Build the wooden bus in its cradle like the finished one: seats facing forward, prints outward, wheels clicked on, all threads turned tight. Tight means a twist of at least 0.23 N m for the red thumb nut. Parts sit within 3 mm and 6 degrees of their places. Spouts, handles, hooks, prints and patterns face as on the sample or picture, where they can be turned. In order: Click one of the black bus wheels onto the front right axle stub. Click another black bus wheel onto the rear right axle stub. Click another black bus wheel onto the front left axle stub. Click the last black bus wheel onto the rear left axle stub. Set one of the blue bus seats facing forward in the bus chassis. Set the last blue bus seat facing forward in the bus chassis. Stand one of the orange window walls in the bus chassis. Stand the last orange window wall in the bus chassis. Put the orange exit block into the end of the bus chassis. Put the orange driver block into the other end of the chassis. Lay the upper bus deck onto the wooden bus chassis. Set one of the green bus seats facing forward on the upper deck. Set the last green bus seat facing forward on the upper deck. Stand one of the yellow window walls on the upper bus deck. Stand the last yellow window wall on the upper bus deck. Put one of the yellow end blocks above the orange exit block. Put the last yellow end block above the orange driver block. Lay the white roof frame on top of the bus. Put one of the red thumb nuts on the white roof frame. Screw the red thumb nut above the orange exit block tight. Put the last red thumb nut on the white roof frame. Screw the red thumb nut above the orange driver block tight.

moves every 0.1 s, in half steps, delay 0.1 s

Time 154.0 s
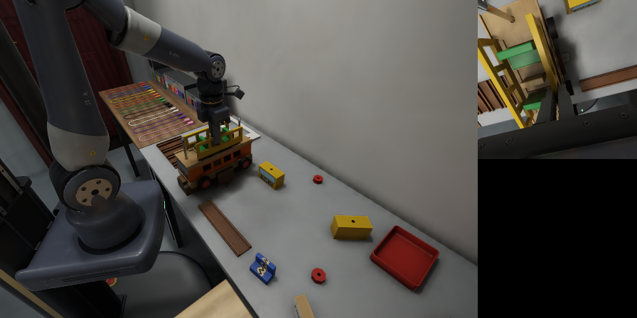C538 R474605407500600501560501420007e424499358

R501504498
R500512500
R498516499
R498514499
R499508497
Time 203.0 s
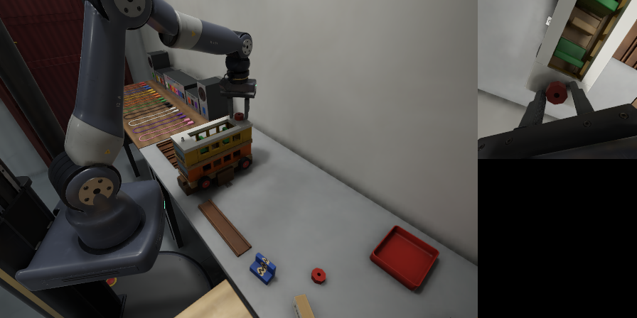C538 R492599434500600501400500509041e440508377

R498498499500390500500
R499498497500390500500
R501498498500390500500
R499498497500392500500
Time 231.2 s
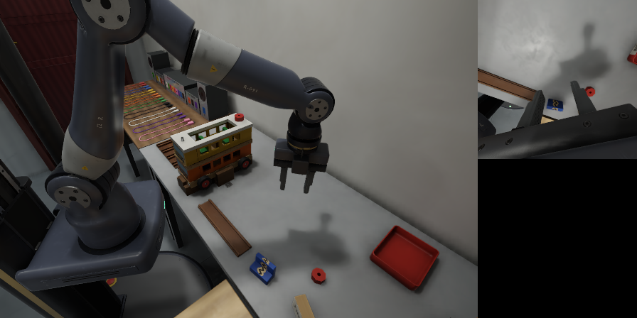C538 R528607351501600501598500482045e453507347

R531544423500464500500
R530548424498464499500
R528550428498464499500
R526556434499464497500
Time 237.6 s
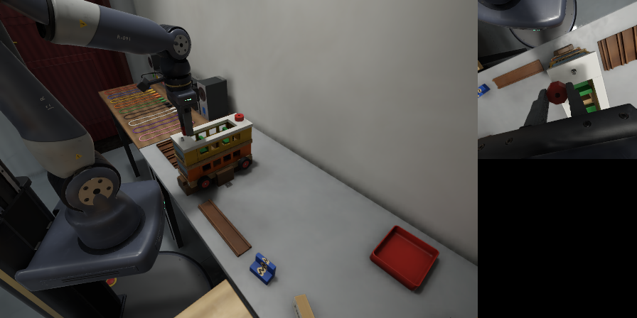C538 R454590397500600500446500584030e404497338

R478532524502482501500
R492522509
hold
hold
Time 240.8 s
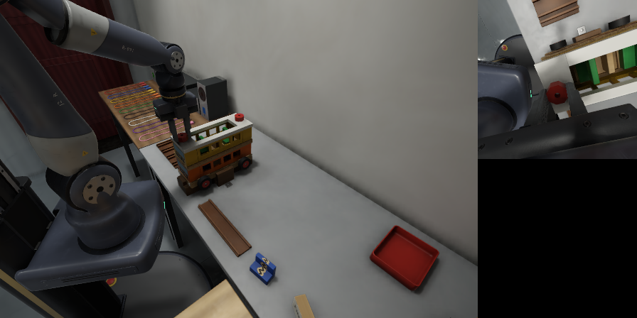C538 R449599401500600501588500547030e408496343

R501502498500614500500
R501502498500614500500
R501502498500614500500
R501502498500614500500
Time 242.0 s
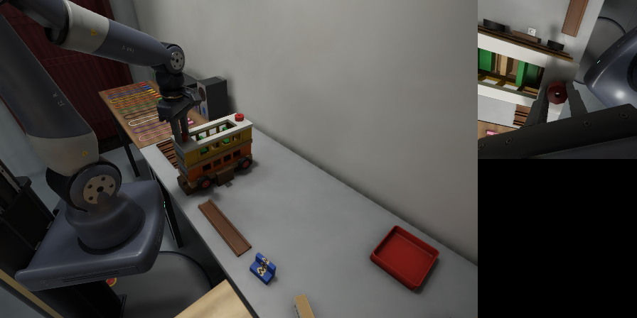C538 R449599401500600501457501410030e408496343

R501502498500612500500
R501502498501612498500
R501502498500614500500
R501502498500612500500
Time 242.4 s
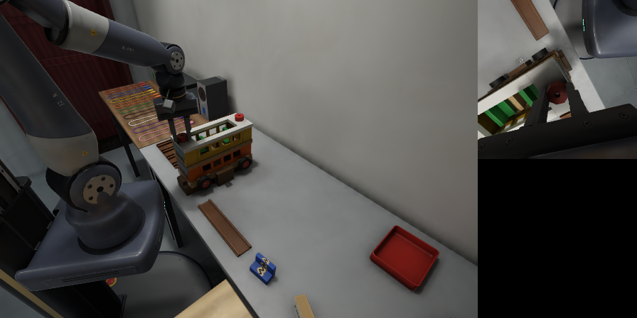C538 R449599401500600501404500471030e408496343

R501502498500606500511
R501502498500574500500
hold
R498500499500468500500
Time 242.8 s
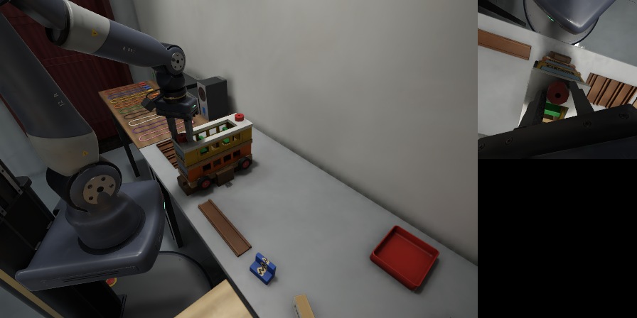C538 R449599401500600501406499534041e408496343

R500500500500418500500
R501500498500396500500
R501498498500390500500
R499498497500390500500
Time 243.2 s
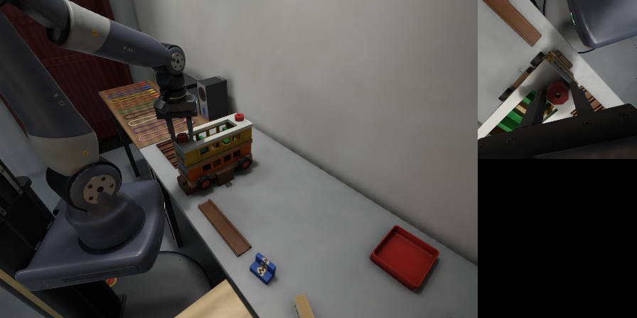C538 R449599401500600501403500476041e408496343

R500500500500390500500
R500500500500390500500
R501500498500390500500
R499498497500392500500
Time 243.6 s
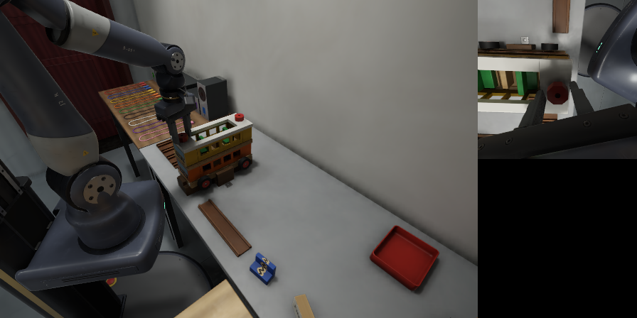C538 R449599402500600501452501412041e408496343

R499500497500392500500
R501500498500390500500
R501500498500392500500
R500498500500392500500
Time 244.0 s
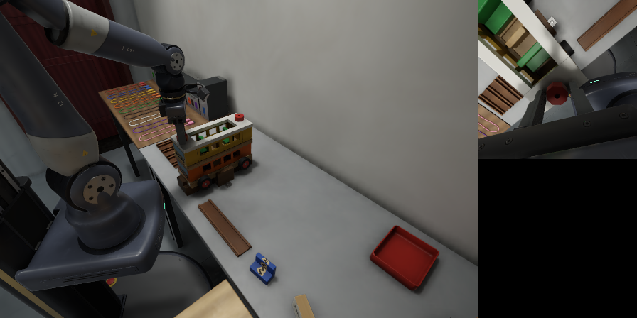C538 R449599401500600501531501405041e408496343

R498498499500392500500
R501500498499392502500
R501500498499390502500
R501500498500390500500
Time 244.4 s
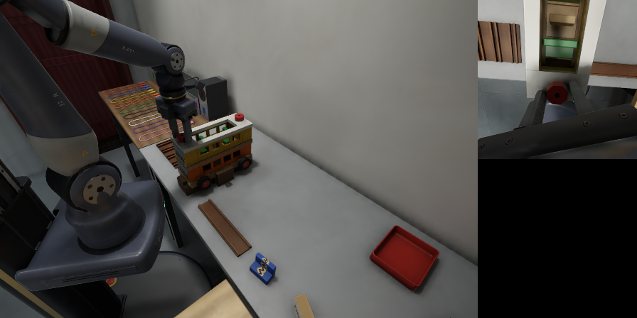C538 R449599401500600501590501456041e408496343

R498500499501392498500
R498500499500390500500
R501500498500392500500
R501500498500392500500
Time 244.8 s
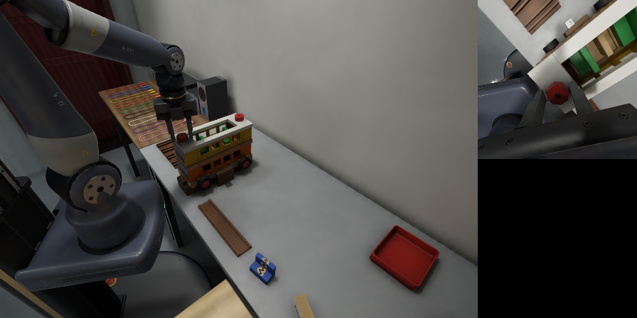C538 R449599401500600501593500536041e408496343

R501498498500392500500
R501498498500390500500
R501500498500390500500
R498500499500392500500
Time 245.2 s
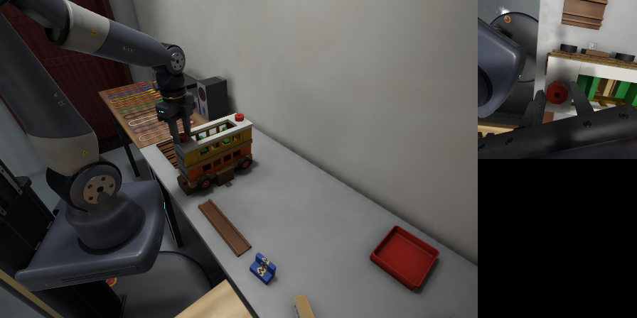C538 R449599401500600501538499593041e408496343

R498500499500392500500
R501500498500392500500
R501500498500396500480
R501498498500428500500
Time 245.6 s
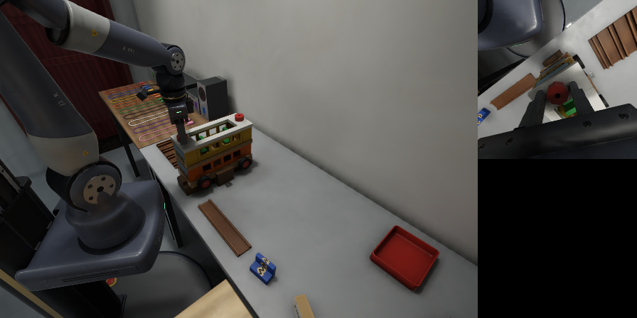C538 R449599401500600501459499591041e408496343

R501498498500464500500
R501498498500486500500
hold
hold
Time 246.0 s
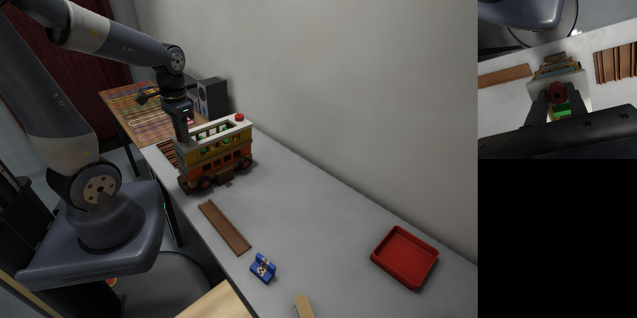C538 R449599401500600501437499578031e408496343

R501498498501532498500
R501498498501566498500
R501498498500592500500
R501498498500604500500
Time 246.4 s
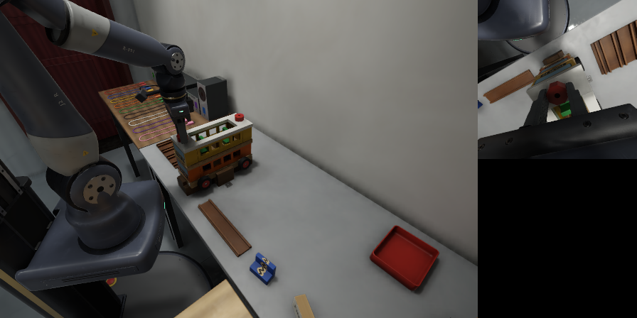C538 R449599401500600501465499594031e408496343

R501498498501610498500
R501498498501612498500
R500498500500610500500
R500498500501610498500
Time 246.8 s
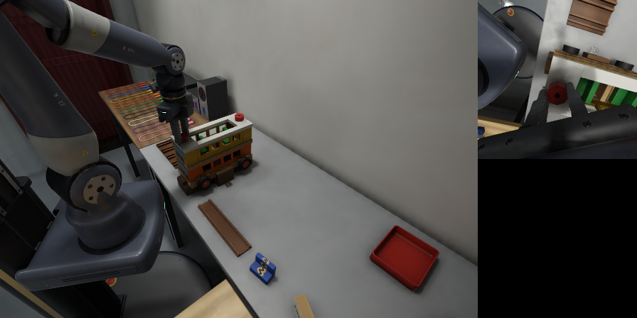C538 R449600401500600501545500589031e408496343

R500498500501612498500
R501498498501612498500
R501498498501612498500
R501498498501612498500
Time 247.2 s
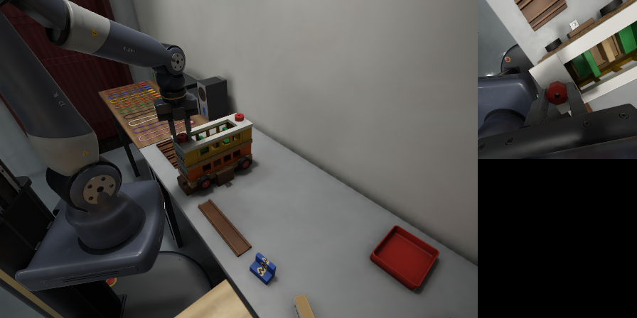C538 R449600401499600501596500526031e408496343

R501498498501612498500
R501498498498612499500
R501500498498612499500
R501500498499612497500
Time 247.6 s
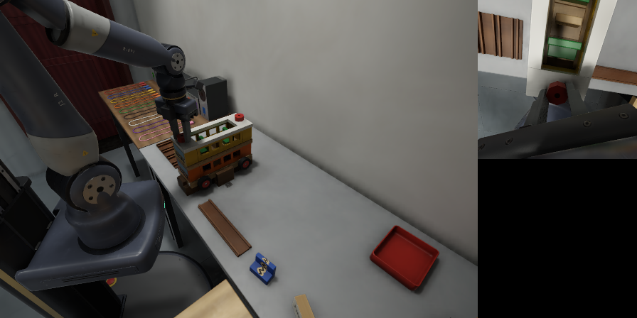C538 R449600401499600501578501438031e408496343

R501500498498612499500
R501500498498612499500
R501500498498610499500
R501500498498612499500
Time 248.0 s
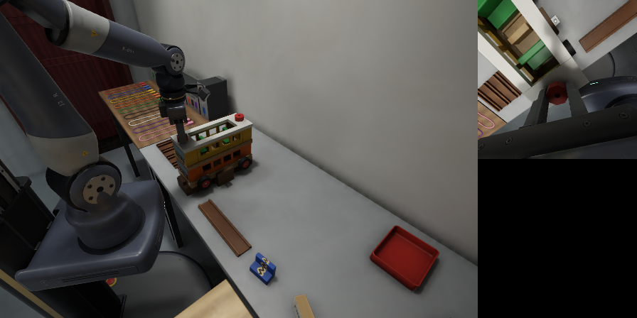C538 R449600401500600501517501401031e408496343

R501500498498612499500
R501500498499612502500
R501500498499612502500
R501500498499612502500
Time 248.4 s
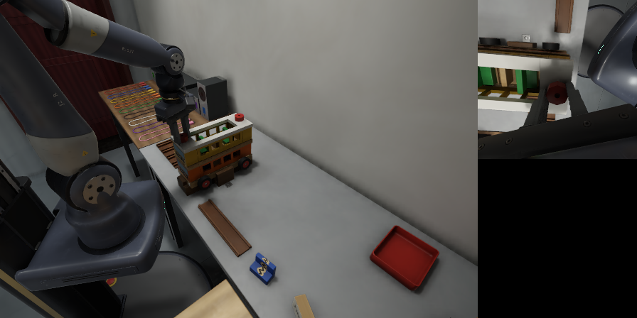C538 R449600401500600501430501429031e408496343

R501500498499610502500
R501500498499612502500
R501500498499612502500
R501500498502606501510
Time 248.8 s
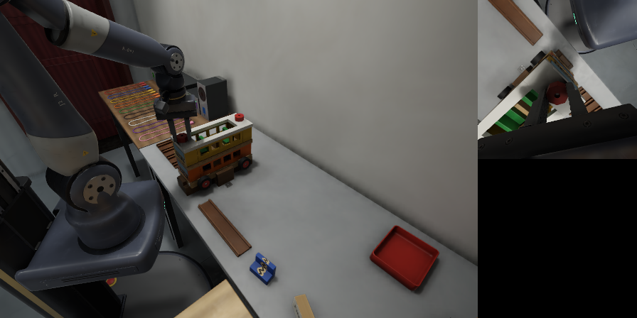C538 R449600401501600501400501493031e408496343

R501500498502574501500
hold
R498498499499468502500
R498498499499416502500
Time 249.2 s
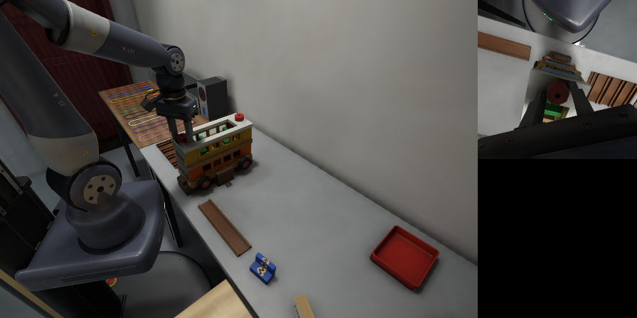C538 R449600401500600501405500532041e408496343

R501500498500396500500
R501500498500390500500
R499500497500390500500
R498500499500390500500
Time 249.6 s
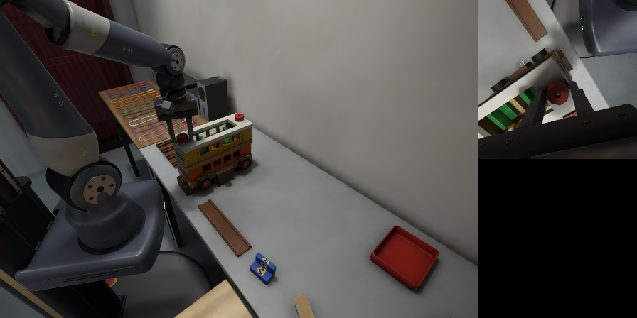C538 R449600401500600501410500457041e408496343

R500498500500392500500
R501498498500390500500
R501500498500390500500
R499500497500392500500
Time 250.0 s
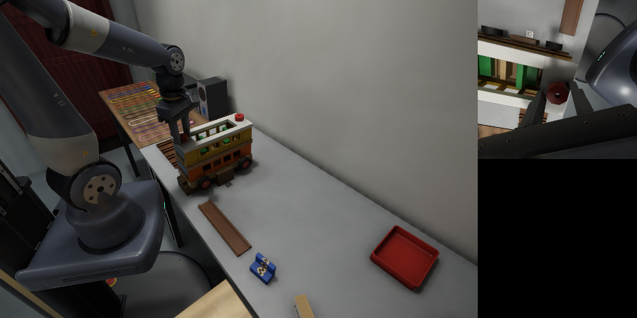C538 R449600401500600501470501405041e408496343

R499500497499392502500
R501500498499392502500
R500500500500392500500
R500498500500390500500
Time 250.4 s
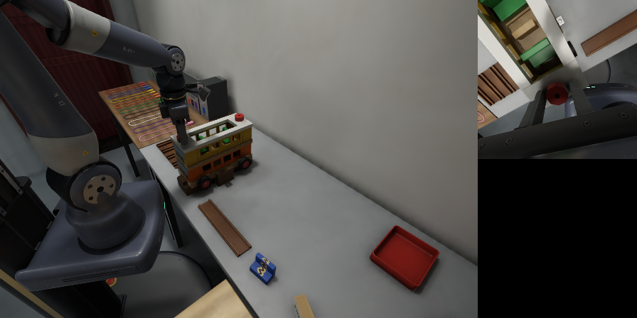C538 R449600401500600501548501412041e408496343

R501498498500390500500
R501500498500390500500
R499500497500390500500
R498500499500390500500
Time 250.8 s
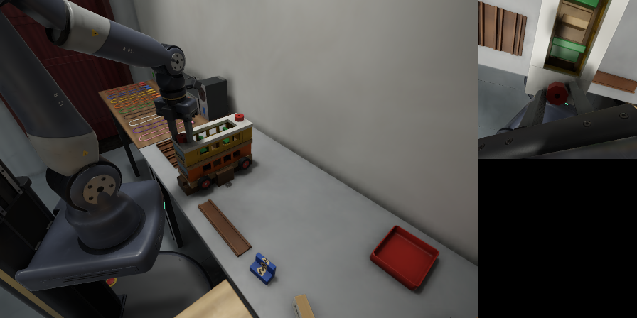C538 R449600401500600501597500475041e408496343

R500500500500392500500
R501500498500390500500
R501498498500392500500
R499498497500390500500
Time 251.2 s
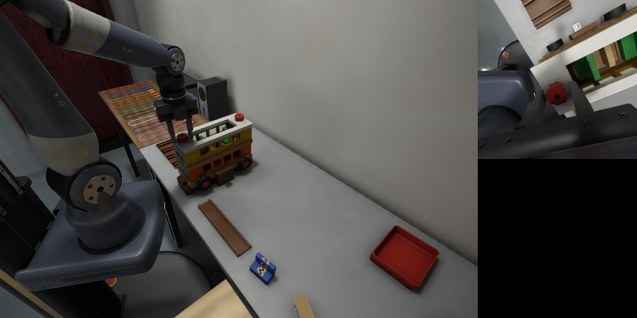C538 R449600401500600501578500562041e408496343

R501500498500392500500
R501500498500390500500
R500500500500392500500
R498498499500392500500
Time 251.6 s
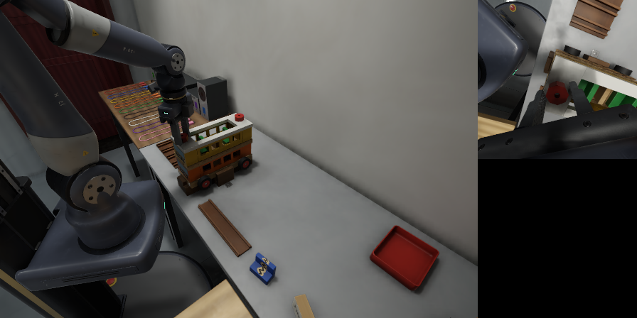C538 R449600401500600501509499600041e408496343

R501498498500390500500
R501500498500396500480
R501500498500430500500
R498500499500466500500
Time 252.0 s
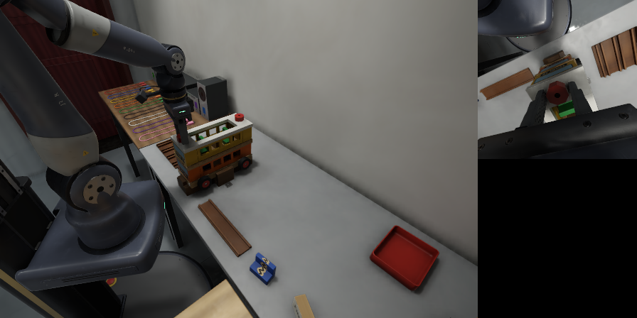C538 R449600401500600501446499584034e408496343

R499498497500488500500
hold
hold
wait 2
R499500497500532500500
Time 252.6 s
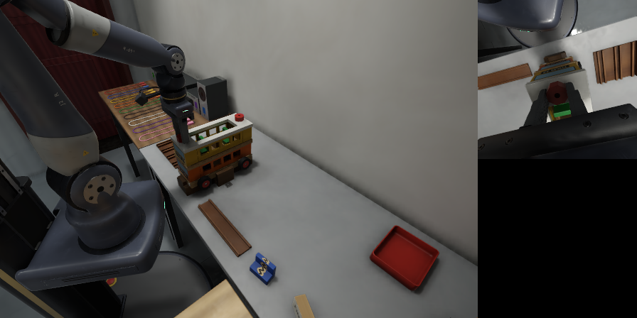C538 R449600401500600501438499579030e408496343

R499500497500564500500
R499500497500590500500
R499500497500604500500
R498500499500610500500
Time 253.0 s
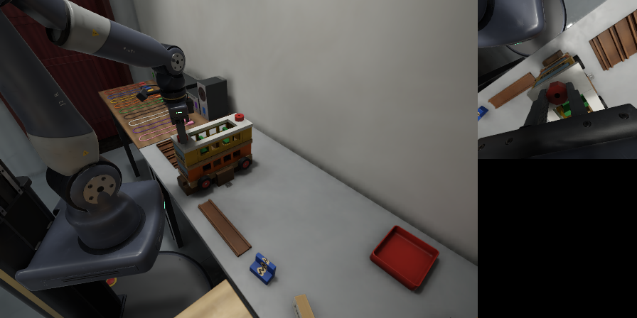C538 R449600401500600501475499597030e408496343

R500500500501612498500
R500500500501612498500
R500500500501612498500
R500500500501612498500
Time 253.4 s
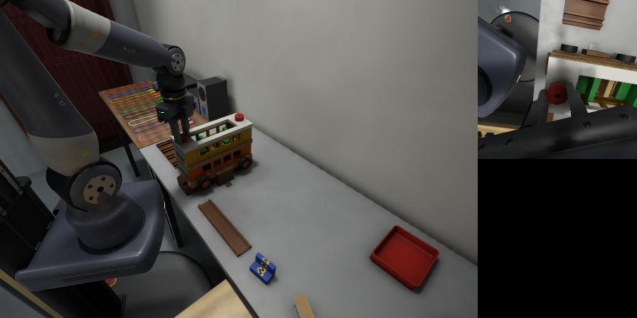C538 R449600401500600501555500584030e408496343

R500500500501612498500
R500500500501612498500
R500500500501610498500
R500500500499612497500
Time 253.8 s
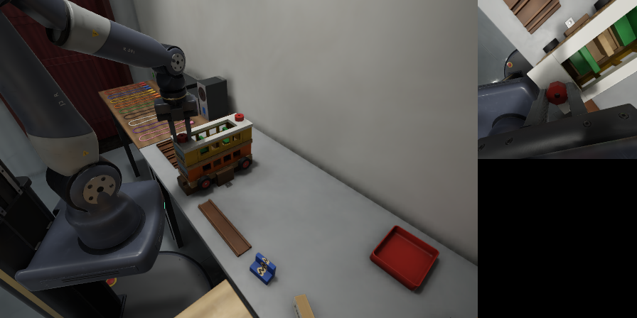C538 R449600401499600501599500516030e408496343

R500500500498612499500
R501500498500612500500
R501500498500612500500
R501500498498614499500
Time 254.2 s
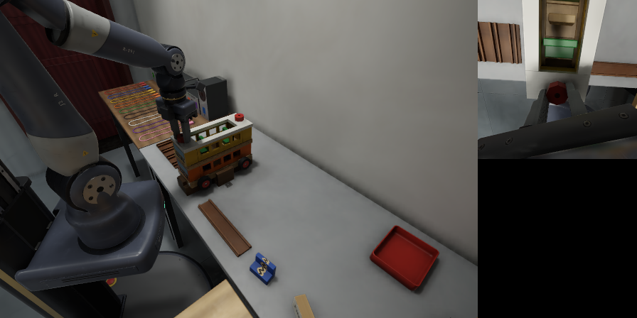C538 R449600401499600501578501438030e408496343

R501500498498612499500
R501500498498612499500
R501500498500610500500
R501500498500610500500
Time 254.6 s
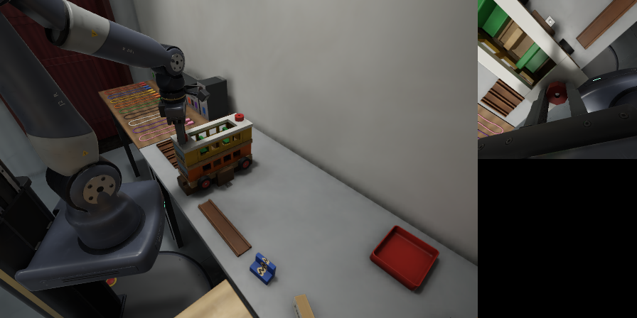C538 R449600401500600501505501400030e408496343

R501500498500612500500
R501500498500612500500
R501500498500612500500
R501500498500612500500
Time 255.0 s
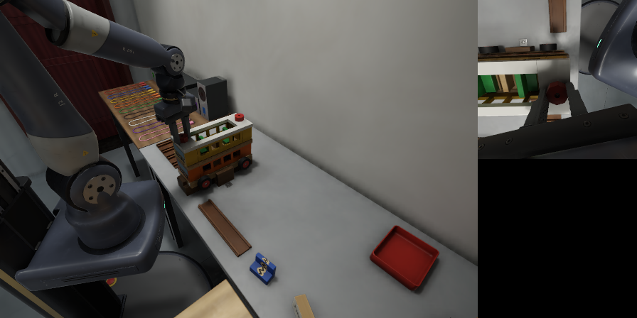C538 R449600401500600501430501429030e408496343

R501500498500612500500
R501500498500612500500
R501500498500606500511
R501500498500572500500
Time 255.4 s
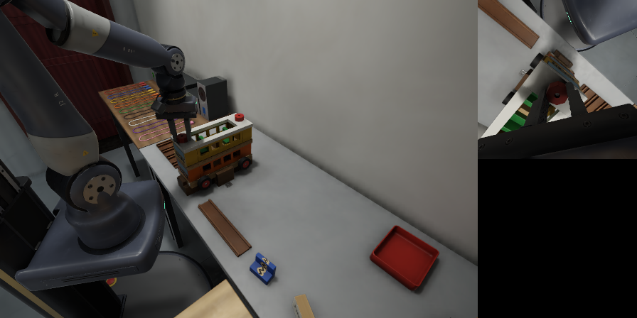C538 R449600401500600501400500505030e408496343

hold
R499500497500468500500
R499498497500418500500
R500498500500394500500
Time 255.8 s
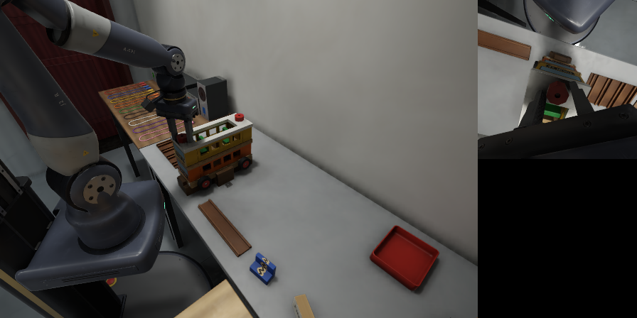C538 R449600401500600501402500517041e408496343

R500500500500390500500
R501500498500390500500
R499500497500390500500
R499500497500392500500
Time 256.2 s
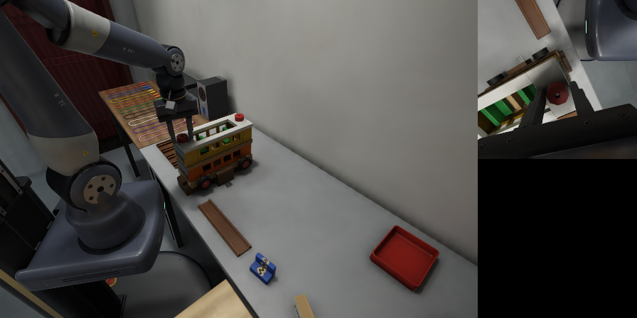C538 R449600401500600501420501440041e408496343

R500500500500392500500
R500498500500392500500
R501498498499390502500
R501500498499390502500
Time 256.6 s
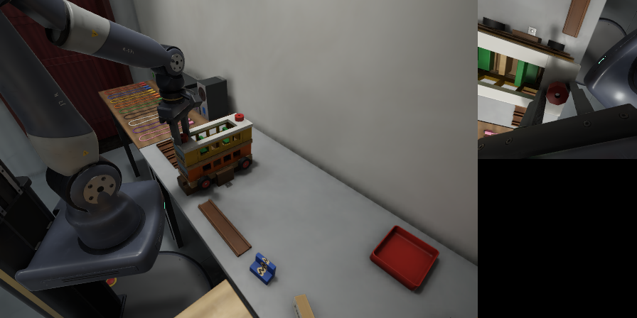C538 R449600401500600501478501402041e408496343

R501500498500392500500
R499500497500390500500
R499500497500390500500
R500500500500392500500
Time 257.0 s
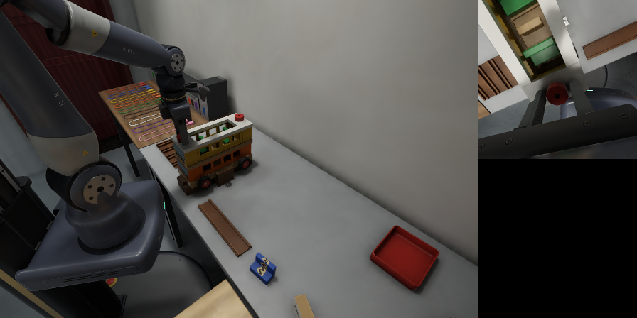C538 R449600401500600501557501418041e408496343

R500498500500392500500
R500498500500390500500
R501500498500392500500
R501500498500392500500
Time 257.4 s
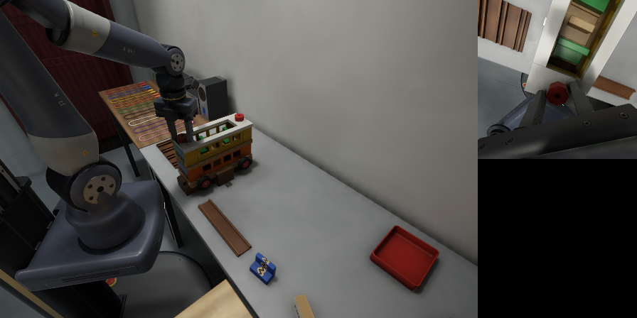C538 R449600401500600501599500485041e408496343

R499500497500390500500
R499498497500390500500
R501498498500390500500
R500500500500392500500
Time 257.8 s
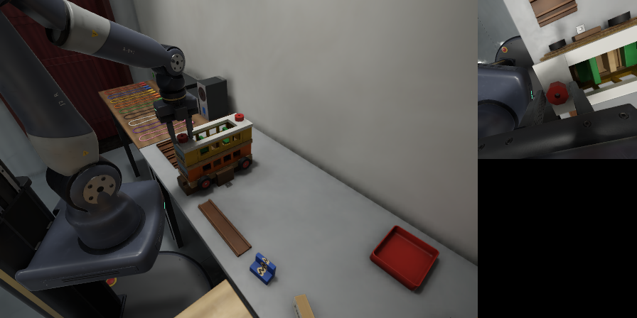C538 R449600401500600501579500561041e408496343

R500500500500390500500
R501500498500392500500
R501500498500390500500
R499500497500390500500
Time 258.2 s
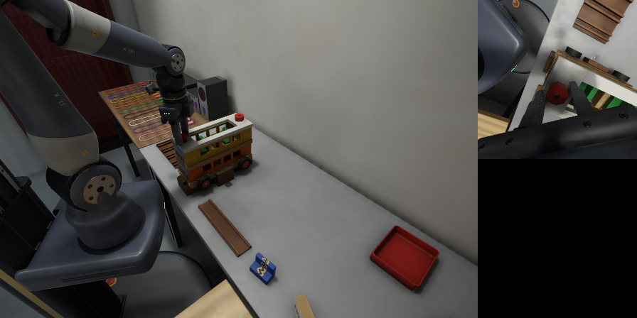C538 R449600401500600501510499600041e408496343

R499498497500396500480
R501498498500430500500
R500500500500464500500
hold
